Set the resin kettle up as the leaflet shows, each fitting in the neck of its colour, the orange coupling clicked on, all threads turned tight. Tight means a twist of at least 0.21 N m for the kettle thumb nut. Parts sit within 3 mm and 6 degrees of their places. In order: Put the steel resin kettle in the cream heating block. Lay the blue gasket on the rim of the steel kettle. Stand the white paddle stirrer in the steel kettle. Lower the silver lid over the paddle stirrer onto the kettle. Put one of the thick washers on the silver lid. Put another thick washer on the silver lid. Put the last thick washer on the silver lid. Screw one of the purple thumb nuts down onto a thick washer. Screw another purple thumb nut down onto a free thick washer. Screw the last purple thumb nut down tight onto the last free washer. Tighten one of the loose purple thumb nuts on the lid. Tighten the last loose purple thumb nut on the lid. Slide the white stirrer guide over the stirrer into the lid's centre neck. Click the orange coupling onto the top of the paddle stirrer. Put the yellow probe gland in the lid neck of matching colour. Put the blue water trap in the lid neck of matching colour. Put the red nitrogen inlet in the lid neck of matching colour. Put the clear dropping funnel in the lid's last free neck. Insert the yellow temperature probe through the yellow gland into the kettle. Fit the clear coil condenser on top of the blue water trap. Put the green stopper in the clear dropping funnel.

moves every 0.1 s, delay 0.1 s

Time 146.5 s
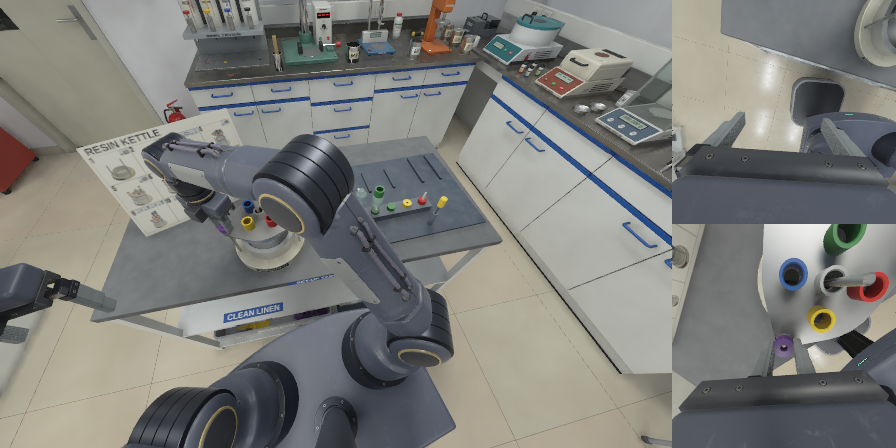C555 R421628335500600501584500446026e485550295 L388598271500600500593500537110e414544198 E478555

R502501498499556501500
R502501498499555500500
R502500498499555500500
R501500498499555500500e488505484
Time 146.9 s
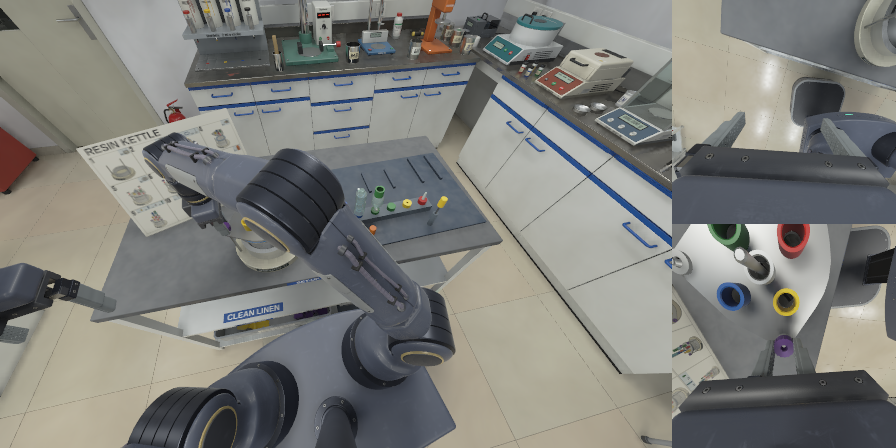C555 R421628335500600500517500401026e482550289 L388598271500600500593500537110e415544198 E478555

R501499498499551500500
R501499499499532500500
R501499499499513500500
hold
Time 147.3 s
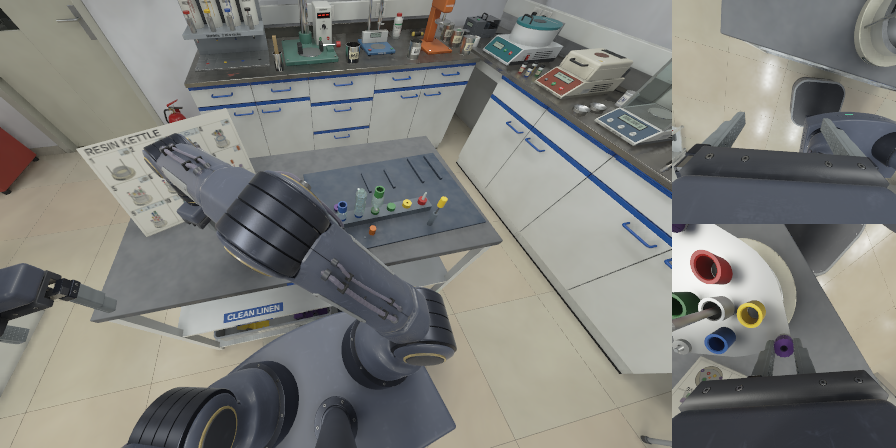C555 R421628335500600500459500409026e479552285 L388598271500600500593500537110e415544198 E478555

hold
R502499499499500500510
hold
hold
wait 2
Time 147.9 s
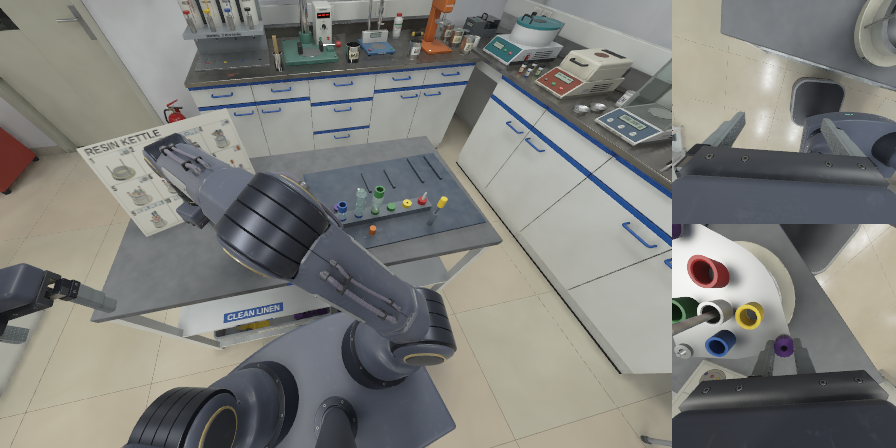C555 R421628335500600500458500409035e479552285 L388598271500600500593500537110e415544198 E478555

R501499499
R501499499500496500500
R501500499500478500500
R501500500500459501500
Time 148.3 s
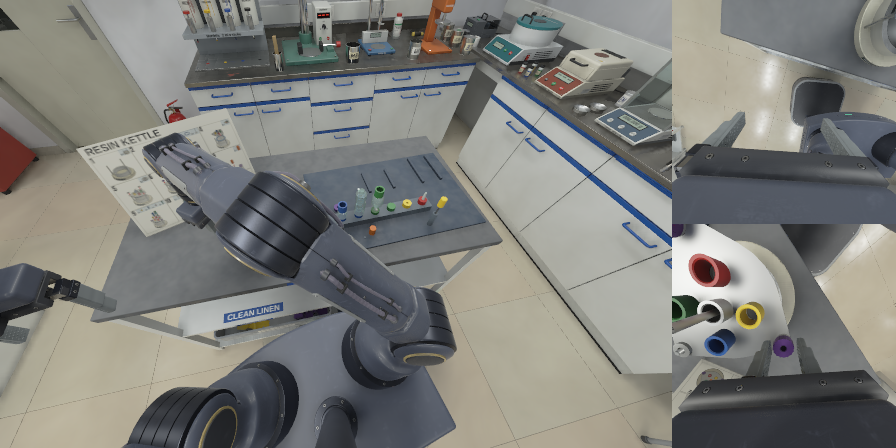C555 R421628335500600499471499404036e479552286 L388599271500600500593500537110e415544198 E478555

R501499500500450501500
R502499500501448500500
R501499499501448500500
R501499499500447500500
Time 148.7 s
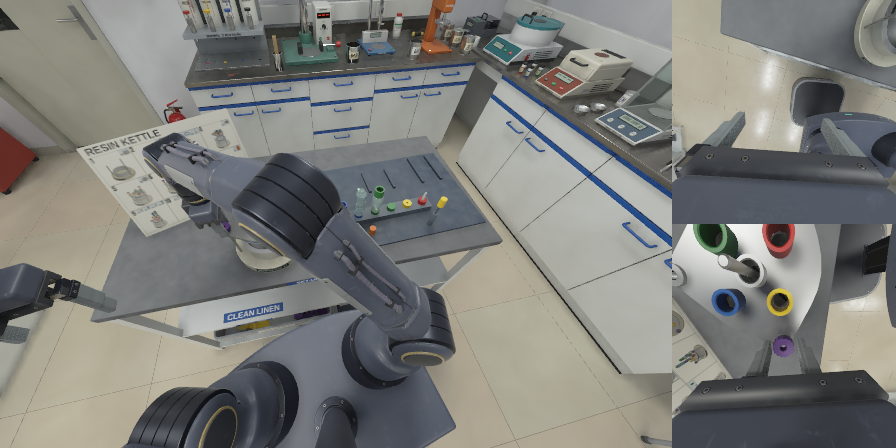C555 R421628335500600500545500411036e483550291 L388598271500600500593500537110e414544198 E478555

R501499500500448501500
R502499500500448501500
R502500499500448500500
R501499499500448500500
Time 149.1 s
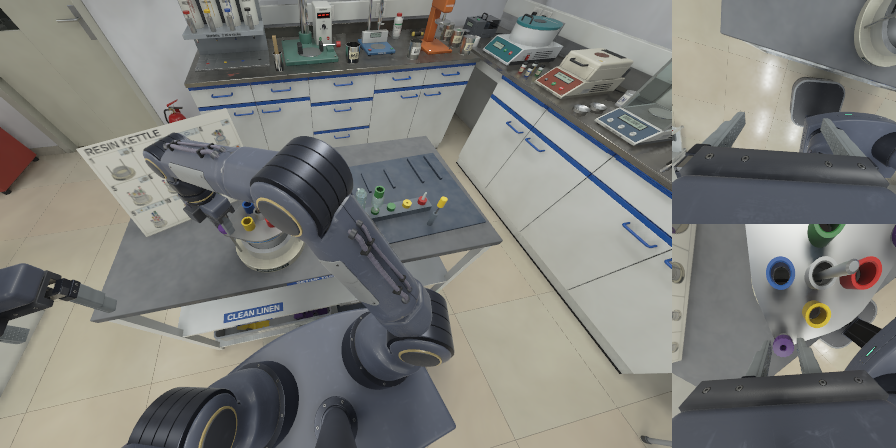C555 R421628335500600500595500469036e486549297 L388598271500600500593500537110e414544197 E478555

R501499500500448500500
R502499500500448500500
R502499499500448501500
R501499499500447501500
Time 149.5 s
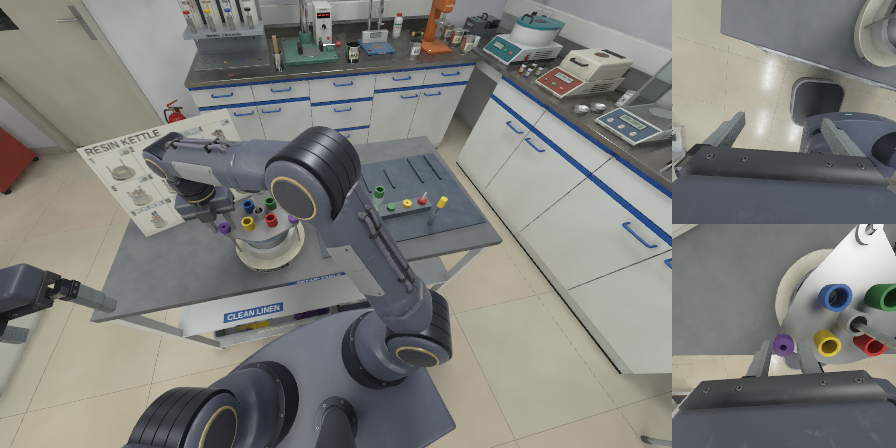C555 R421628335500600499589501545036e490550303 L388599271500600500593500537110e415544197 E478555

R501500500501447500500
R501500500501448500500
R501499499500448500500
R502499499500447500500
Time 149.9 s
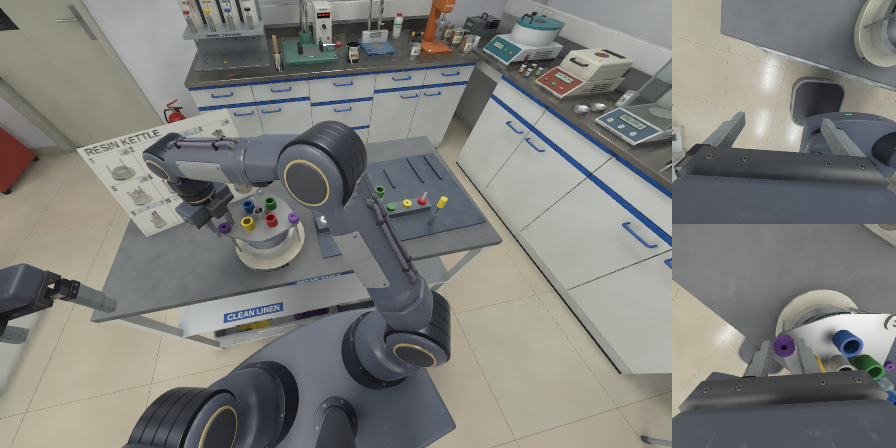C555 R421628335500600500531500595036e492551308 L388599271500600500593500537110e414544197 E478555

R502499500500447501500
R502499500500448501500
R501499499500447500500
R501500499501447500500
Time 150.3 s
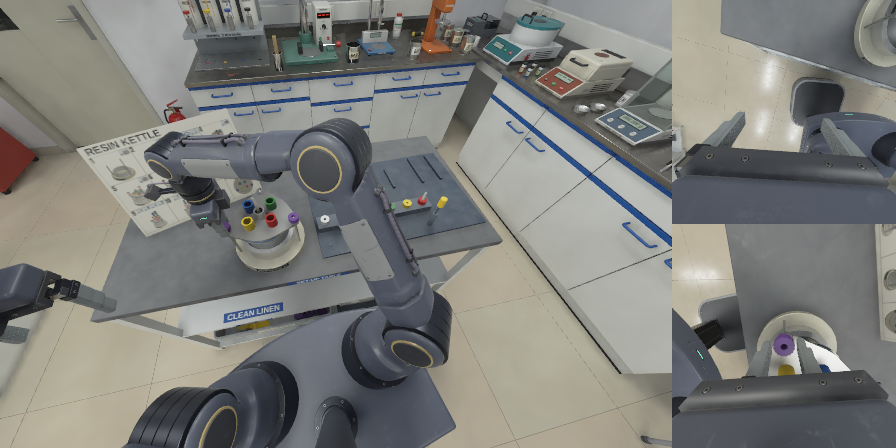C555 R421628335500600499454501589036e494553313 L388598271500600500593500537110e414544197 E478555

R501500500501448501500
R501499499500448500500
R501499499500448500500
R501500500500447500500
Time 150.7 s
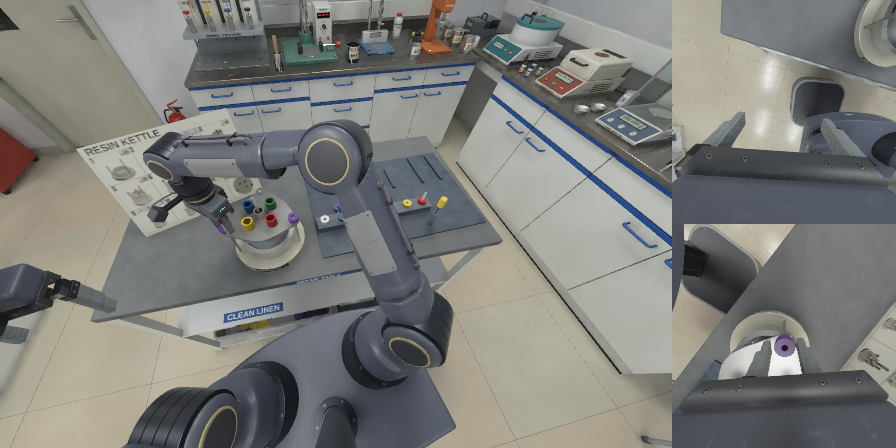C555 R421628335500600500405500530036e496555318 L388599271500600500593500537110e414544197 E478555

R502500500500448501500
R502499499500447501500
R502499499501448500500
R501499499501448500500
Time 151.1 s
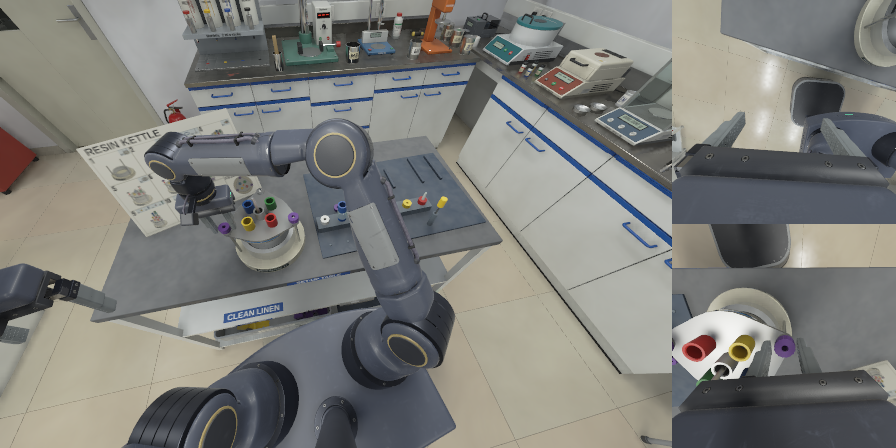C555 R421628335500600500411500455036e497558322 L388598271500600500593500537110e414544197 E478555

R501499500500447501500
R501499500500451501500
R501500500500470500500
R501500499
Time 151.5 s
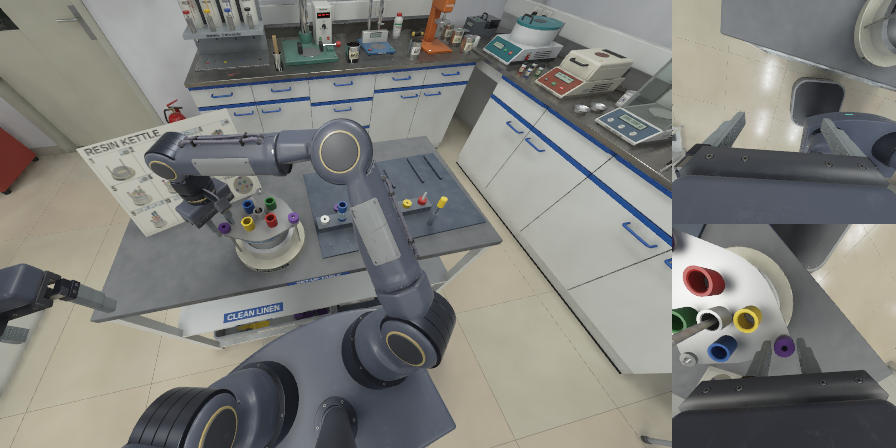C555 R421628335500600500457500410036e498561326 L388598271500600500593500537110e414544197 E478555

hold
R502499499500500500464
hold
hold
hold
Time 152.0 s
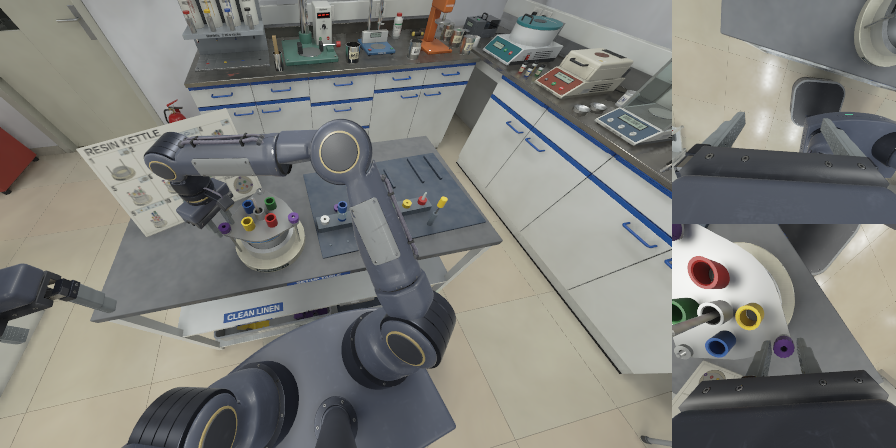C555 R421628335500600500458500409033e498561326 L388598271500600500593500537110e414544197 E478555

hold
hold
R501499499500504500500
R501499499500522500500
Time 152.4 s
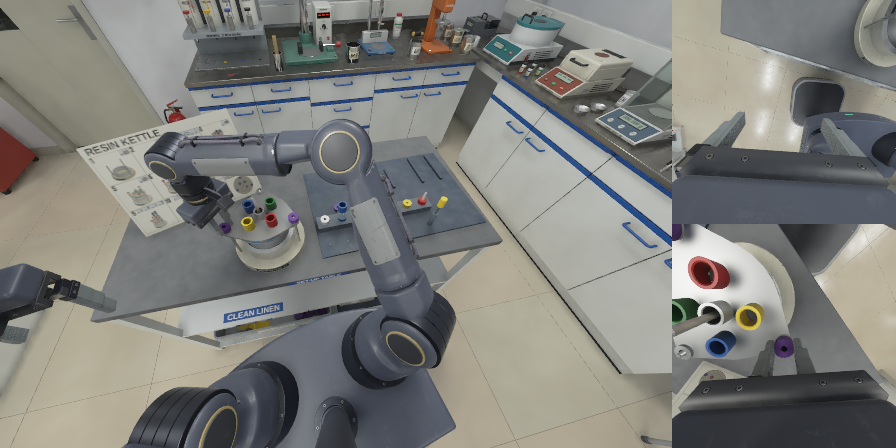C555 R421628335500600500458500409026e498561326 L388599271500600500593500537110e414544197 E478555

R501499499500542500500
R501499500500552500500
R501499500500553500500
R501499500500553500500
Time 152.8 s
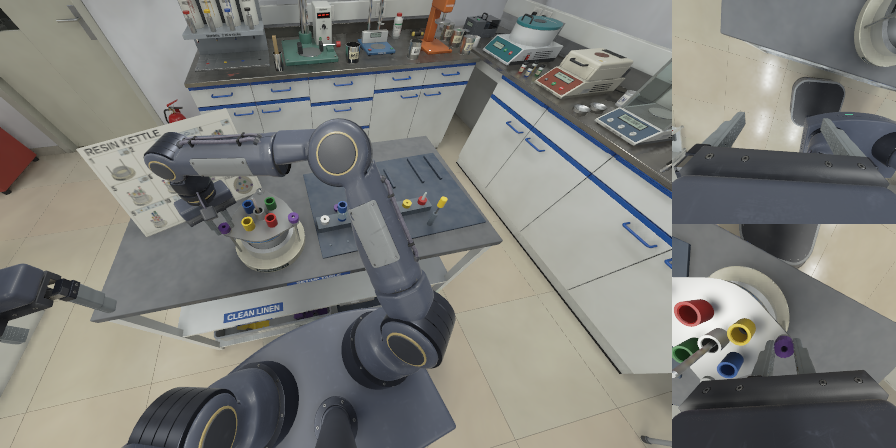C555 R421628335500600500413499450026e497558322 L388599271500600500593500537110e414544197 E478555

R501499500500553500500
R502499500500553500500
R502499500500552500500
R502499500499553500500
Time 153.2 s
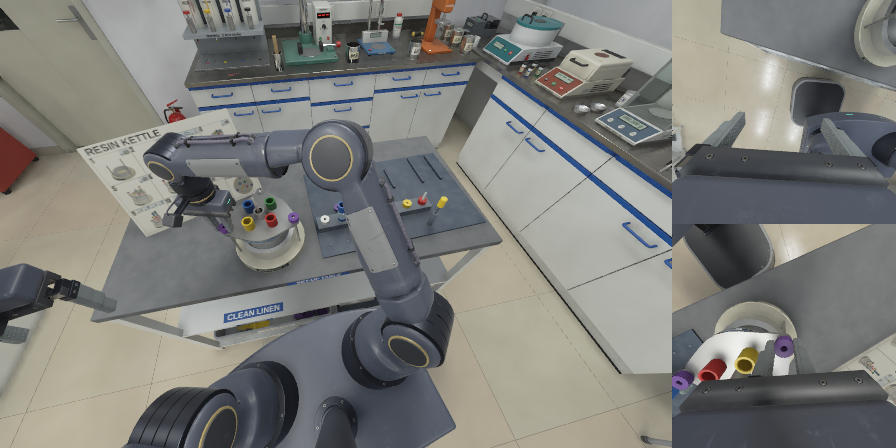C555 R420628335499600500404499527026e496555317 L388599271500600500593500537110e415544197 E478555

R502499500499554499500
R503499500499553499500
R503499500500553499500
R503499499500553499500
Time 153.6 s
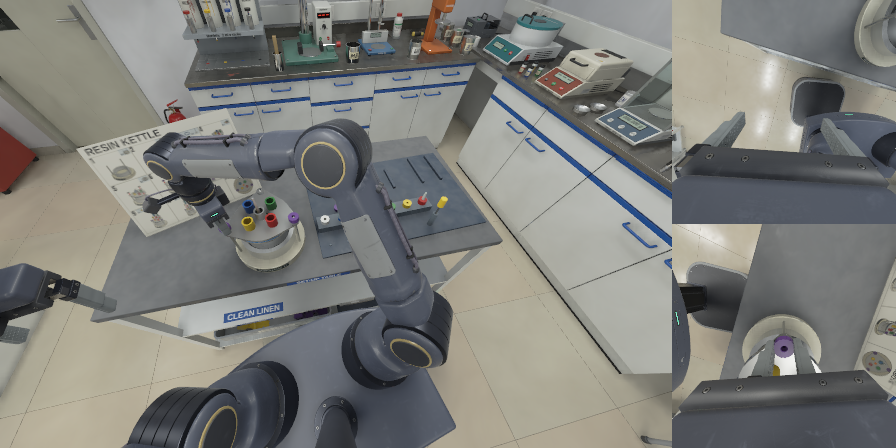C555 R420628335499600500453500588026e494552312 L388599271500600500593500537110e415544197 E478555

R503499499499552499500
R503499499499552499500
R503499499499553499500
R503499498499554499500
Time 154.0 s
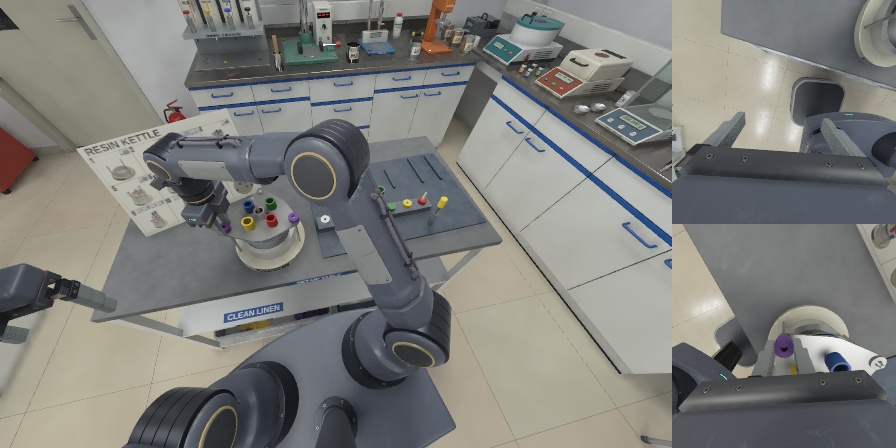C555 R420628335499600500529500596026e492551307 L388599271500600500593500537110e415544197 E478555

R503499498499554500500
R503499498499553500500
R503499498499553500500
R503499498499553500500
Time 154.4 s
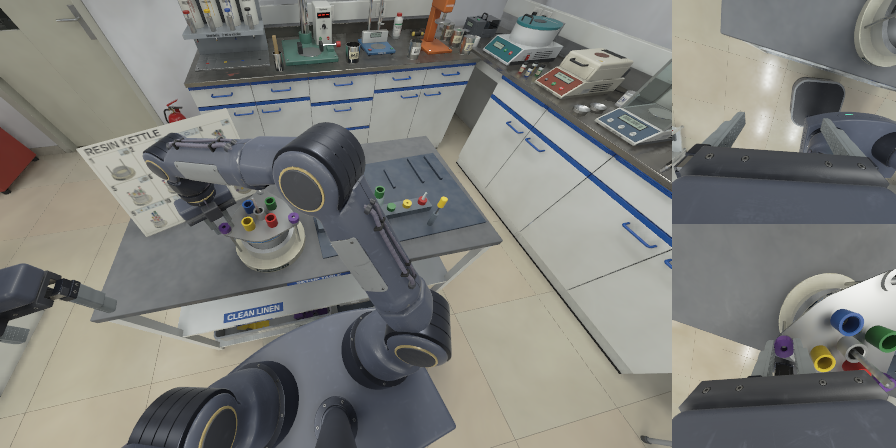C555 R421628335499600501589500546026e490550302 L388599271500600500593500537110e415544197 E478555

R502499497498553500500
R502499497499553500500
R502499497499554500500e490501484
R502499497499552500500
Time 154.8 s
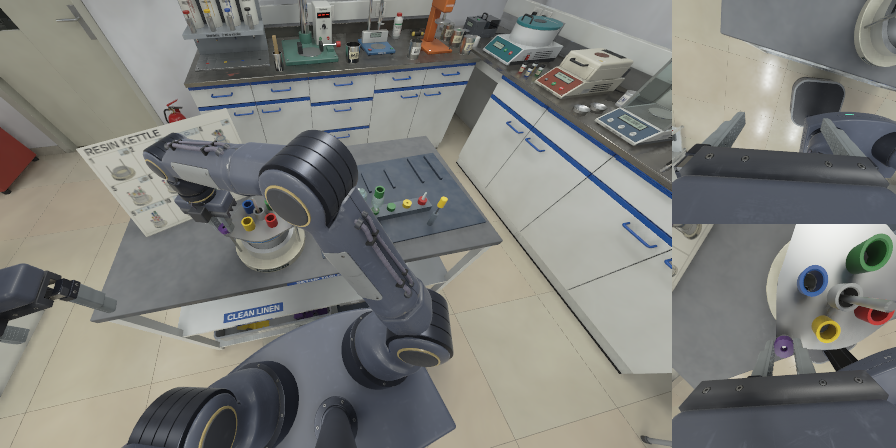C555 R421628335500600501595500469026e486550296 L388598271500600500593500537110e415544197 E478555

R501499497499553500500
R501499498499552500500
R501499498499553500500
R501499498499553500500
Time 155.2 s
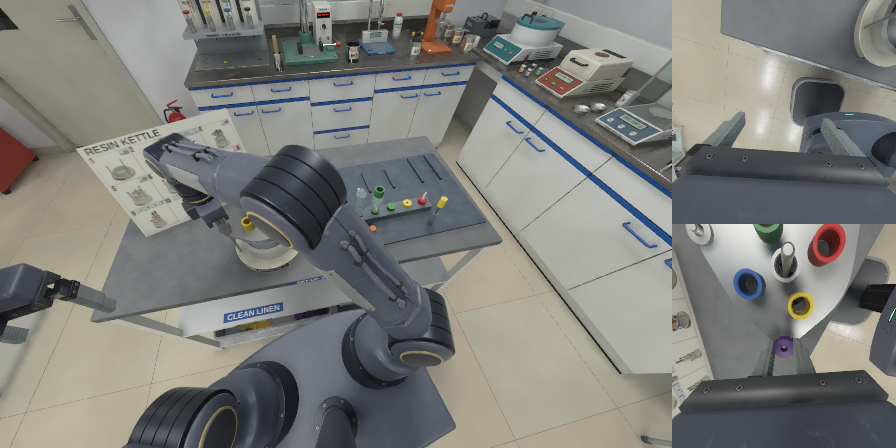C555 R421628335500600500544500410026e482550290 L388598271500600500593500537110e414544197 E478555

R501499498499553500500
R501500498499553500500
R500500499499549500500
R501499499499531500500
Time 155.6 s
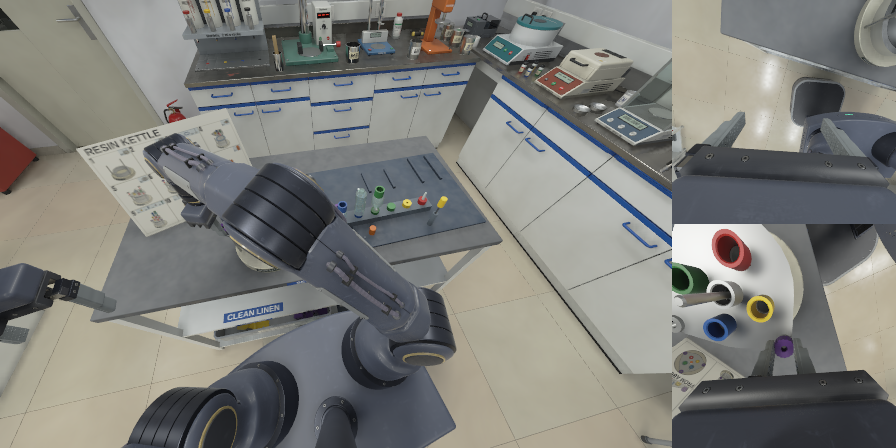C555 R421628335500600500467500406026e479552285 L388598271500600500593500537110e414544197 E478555

R501499499500511500500
hold
hold
R501499499500500500510
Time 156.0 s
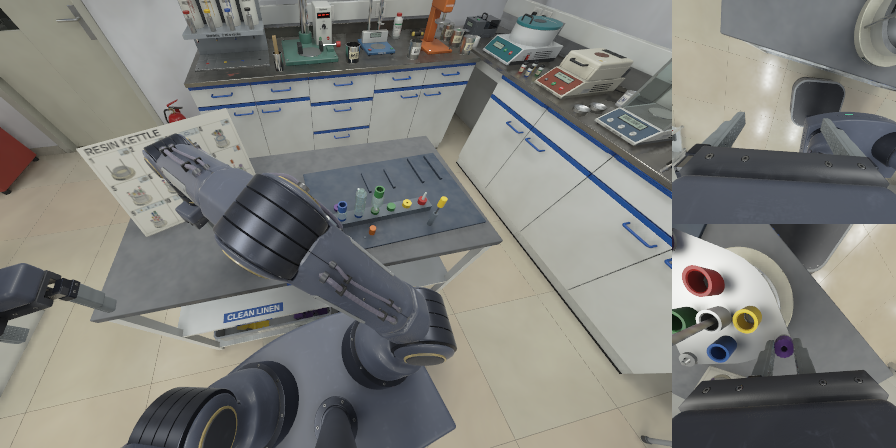C555 R421628335500600500450500413026e478552284 L388598271500600500593500537110e414544197 E478555

hold
hold
hold
R502500500500496500500
R502500500500478501500
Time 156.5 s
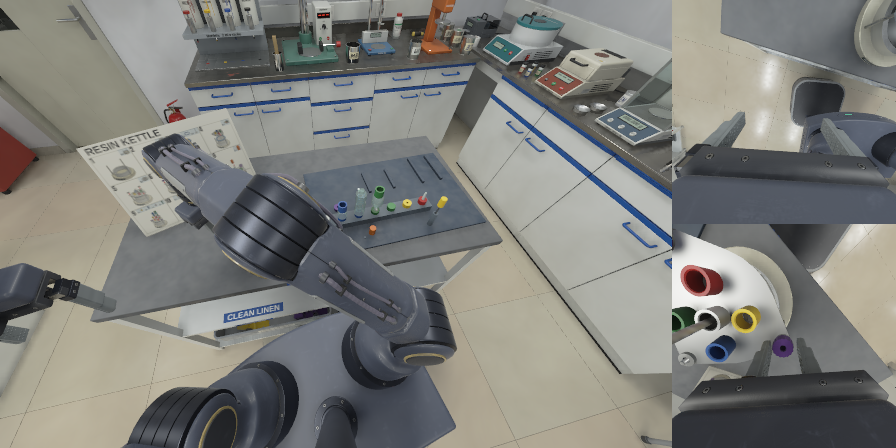C555 R421628335500600500451500413036e478552285 L388598271500600500593500537110e415544198 E478555

R501499500500459501500
R501499500500449500500
R501499500500448500500
R502499499500448500500
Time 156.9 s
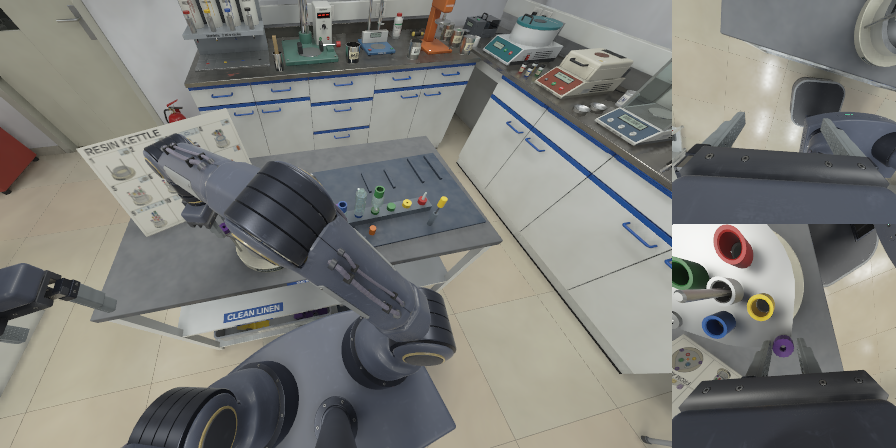C555 R421628335500600500509500400036e482551290 L388598271500600500593500537110e415544198 E478555

R502499499500447500500
R501499499500448501500
R501499500500448501500
R502500500501448500500
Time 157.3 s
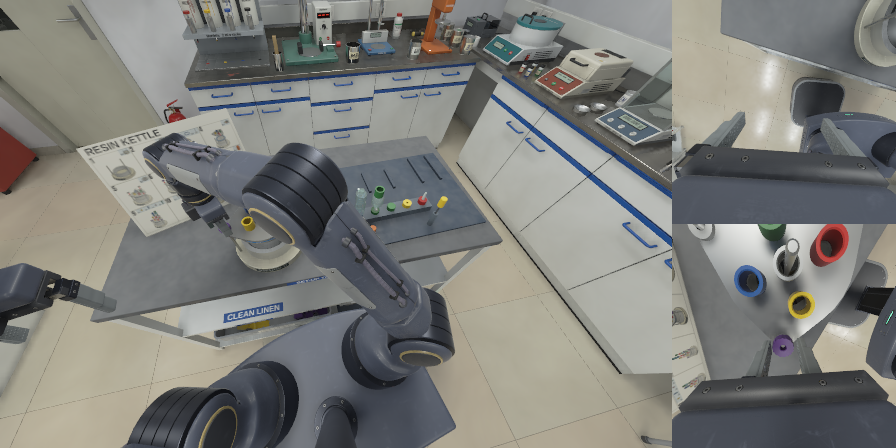C555 R421628335500600500576500436036e486550295 L388598271500600500593500537110e415544197 E478555

R501499499501447500500
R501499499500449500500
R501499500500449500500
R502499500500447500500
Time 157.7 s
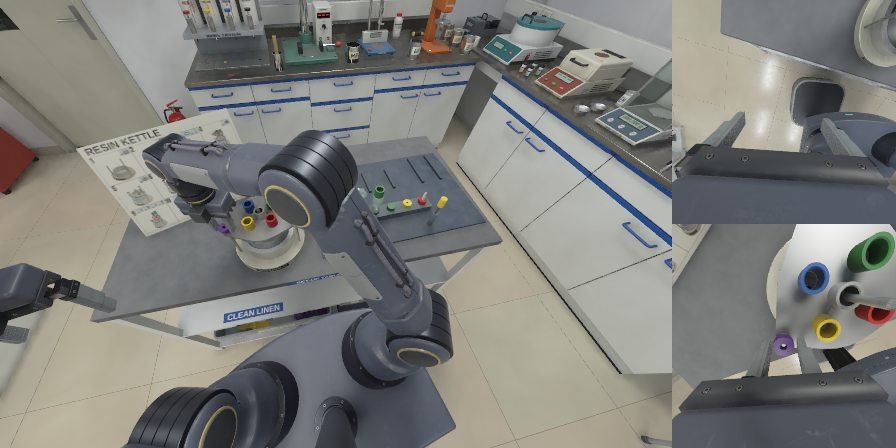C555 R421628335500600500600500509036e489550301 L388598271500600500593500537110e414544197 E478555

R502499499500447500500
R502500499500447500500
R501500500500447501500
R501499500500449501500
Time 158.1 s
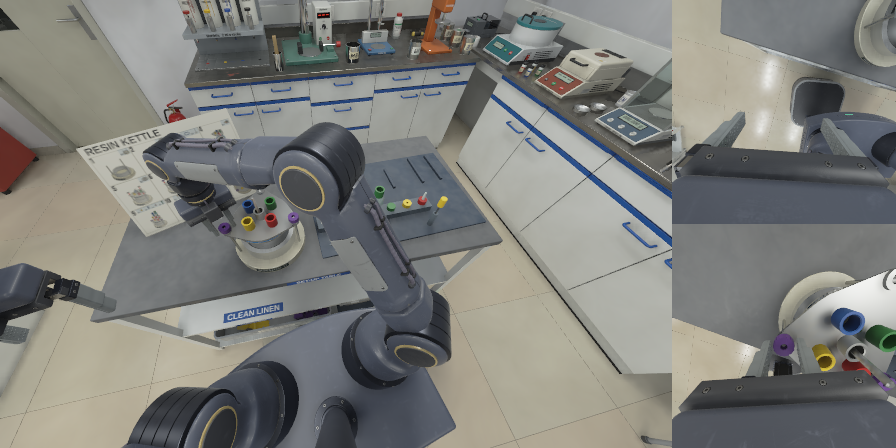C555 R421628335500600500564500577036e491551306 L388598271500600500593500537110e414544197 E478555

R501499499500447500500
R501499499500448500500
R501499500500447500500
R502499500501448501500
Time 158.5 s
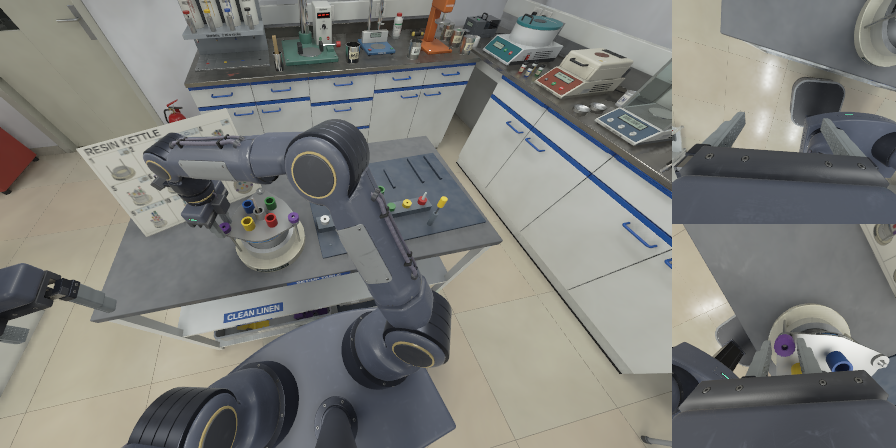C555 R421628335500600499491501600036e494552312 L388598271500600500593500537110e414544197 E478555

R502500499501448501500
R501499499500448500500
R501499500500448500500
R501500500500448500500
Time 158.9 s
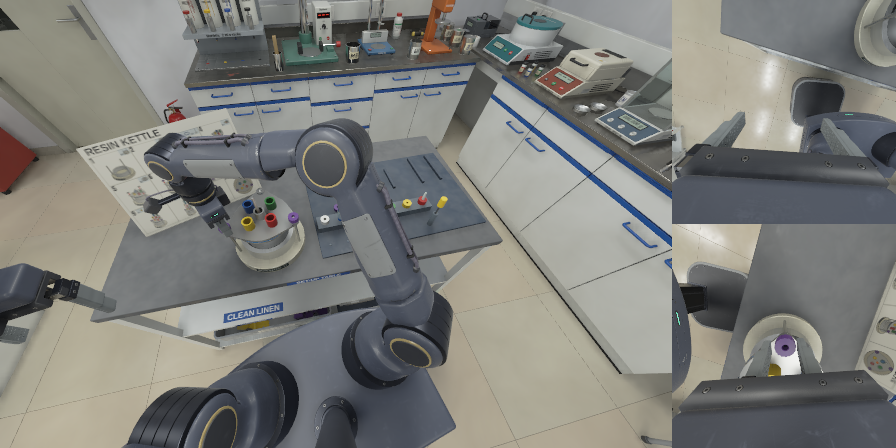C555 R420628335500600499423500564036e496555317 L388598271500600500593500537110e414544197 E478555

R502500499501448500500
R501499499501447501500
R501499499500448501500
R502499500500447500500
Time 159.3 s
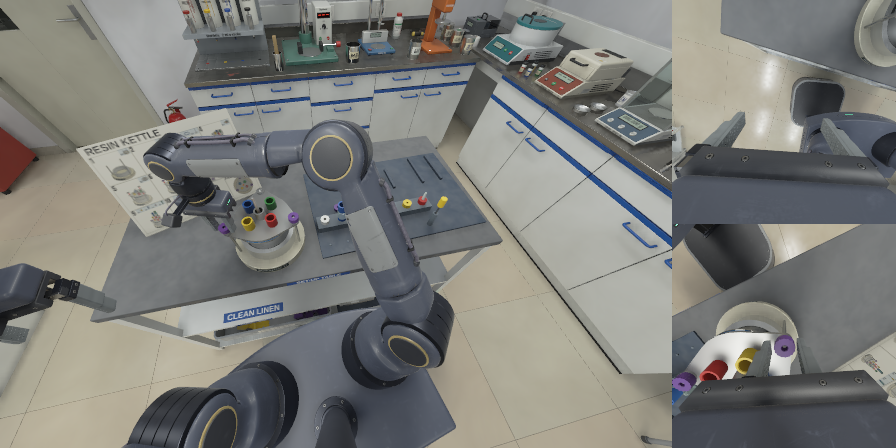C555 R421628335500600500400500491036e497557321 L388598271500600500593500537110e414544197 E478555

R501499500500447500500
R501500500500448501500
R501500499500452501500
R502499499500469500500
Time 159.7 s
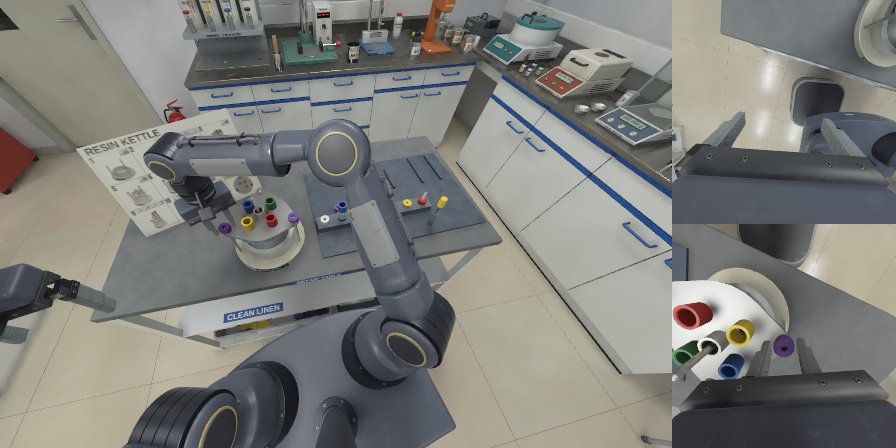C555 R421628335500600500435499424036e498560326 L388598271500600500593500537110e415544197 E478555

R501499499500489500500
hold
R502500500500500500464
hold
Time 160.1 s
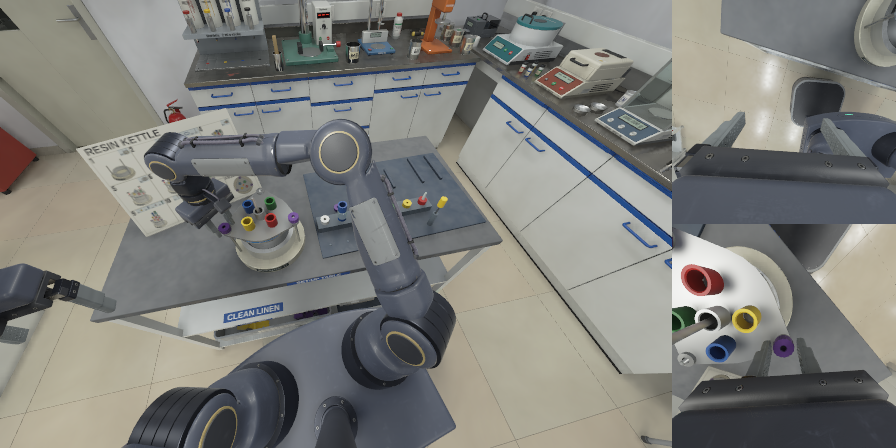C555 R421628335500600499451499413036e498561326 L388598271500600500593500537110e414544197 E478555

hold
R501499499
hold
hold
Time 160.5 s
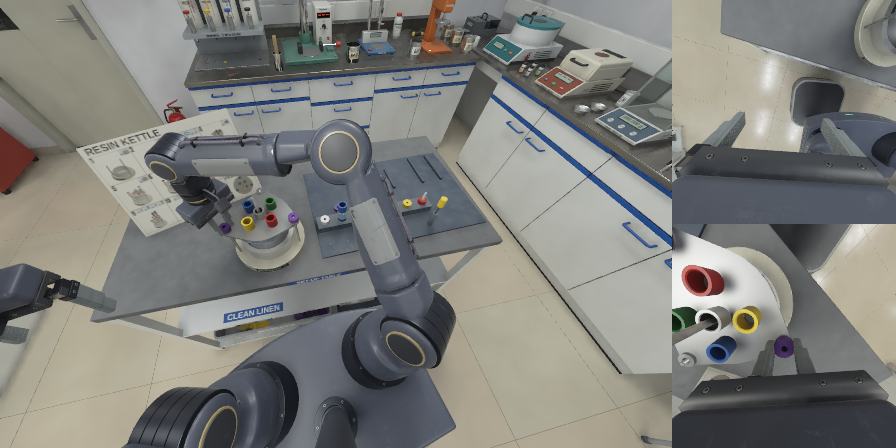C555 R421628335500600499450499413026e498561326 L388598271500600500593500537110e414544197 E478555

R501499499500504500500
R501499499500522500500
R501499499500541500500
R501499500500550500500
